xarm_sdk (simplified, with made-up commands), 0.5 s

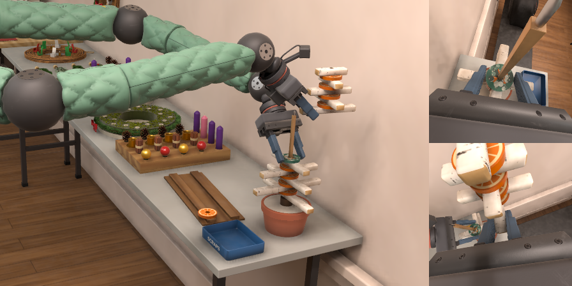R 1126 25 1114, 63 32 -70, 45 -89 0, 20. L 1086 153 949, 42 -57 -71, -80 -60 0, 55. Camera 1139 -1582 1628, -13 93 -35, 99 16 4
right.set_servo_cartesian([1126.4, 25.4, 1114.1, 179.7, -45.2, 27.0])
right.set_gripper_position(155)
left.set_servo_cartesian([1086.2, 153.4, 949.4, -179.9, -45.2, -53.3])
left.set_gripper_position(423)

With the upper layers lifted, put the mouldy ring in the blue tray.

right.set_servo_cartesian([1126.3, 24.7, 1114.7, 179.8, -45.3, 27.0])
right.set_gripper_position(0)
left.set_servo_cartesian([1086.3, 153.2, 949.6, -180.0, -44.7, -53.3])
left.set_gripper_position(378)
